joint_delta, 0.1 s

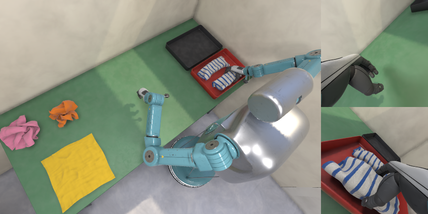R joints 20 98 -65 126 6 -29 88, 327 -417 868, 0 0 -100, 100 0 0, 67, tips 15 5 125, 20 86 125, 4 87 125. L joints 37 35 -39 104 23 -77 41, 532 217 902, 0 0 -100, -100 0 0, 30, tips 15 -24 124, 21 -69 126, 4 -70 125. Torso joints 347. Base. Camera 164 550 1939, 23 -34 -91, -62 -77 13

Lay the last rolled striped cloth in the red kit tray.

R497474509478512496479485t502532496i500479498m500490498 L500500500500500500500499t500499500i500501501m500500500 B500500500
